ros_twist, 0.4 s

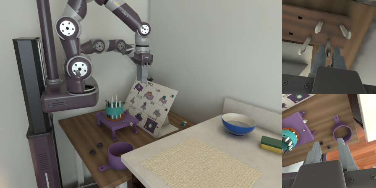R 330 -233 377, 0 0 -100, 1 -100 0, 36. L 576 322 105, 0 1 -100, 97 22 0, 17. Base. Camera -15 -1039 599, 37 87 -32, 92 -39 1

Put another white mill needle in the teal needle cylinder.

right_twist: {linear: {x: 0.000, y: 0.000, z: 0.000}, angular: {x: 0.00, y: 0.00, z: 0.00}}
right_gripper: {position: 0.036}
left_twist: {linear: {x: -0.001, y: -0.001, z: -0.002}, angular: {x: 0.00, y: 0.00, z: 0.00}}
left_gripper: {position: 0.017}
cmd_vel: {linear: {x: 0.000, y: 0.000}, angular: {z: 0.000}}
